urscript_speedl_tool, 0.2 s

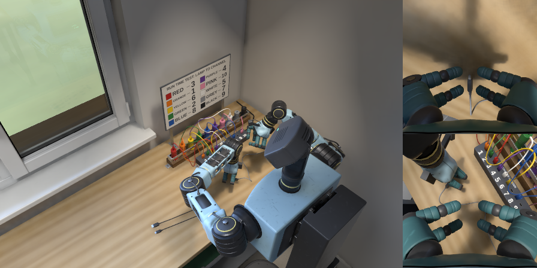R 211 1137 1084, -49 87 -9, -17 0 99, 24, tips 19 -20 109, 19 20 109, -19 20 109, -19 -20 109. L 118 1276 989, 0 100 0, 27 1 96, 20, tips 19 18 109, 19 -18 109, -19 -18 109, -19 18 109. Base. Camera 1294, -1 70 71, 100 2 0

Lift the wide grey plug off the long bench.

speedl(in_tool([0.000, 0.000, 0.000, 0.00, 0.00, 0.00]), a=5) # right
rq_move(200) # right
set_thumb([0.000, 0.000, 0.000]) # right
set_index([0.000, 0.000, 0.000]) # right
set_middle([0.000, 0.000, 0.000]) # right
set_ring([0.000, 0.000, 0.000]) # right
speedl(in_tool([0.002, 0.001, 0.043, 0.00, 0.00, 0.00]), a=5) # left
rq_move(209) # left
set_thumb([0.000, 0.000, 0.000]) # left
set_index([0.000, 0.000, 0.000]) # left
set_middle([0.000, 0.000, 0.000]) # left
set_ring([0.000, 0.000, 0.000]) # left
set_base([0.000, 0.000, 0.00])
